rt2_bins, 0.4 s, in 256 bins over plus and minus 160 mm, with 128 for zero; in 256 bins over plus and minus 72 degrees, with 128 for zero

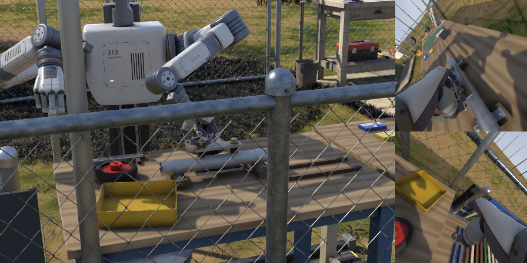R 605 -209 221, 0 0 -100, 100 -1 0, 48, tips 15 15 124, 24 78 125, 6 79 125, -10 40 66, -21 39 60. L 587 175 101, 1 0 -100, -2 -100 0, 8, tips 17 -31 106, 18 -64 108, 6 -45 63, -10 -43 56, -22 -42 51. Base. Camera 2090 -86 651, -94 16 -31, 17 98 -2

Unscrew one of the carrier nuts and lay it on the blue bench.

0 128 128 128 128 128 128 126 128 128 128 128 128 128 128 128 128 128 128 128 128 128 128 129 129 128 128 128 38 229 128 127 127 128 128 128 128 128 129 128 128 129 128 128 128 128 128 128
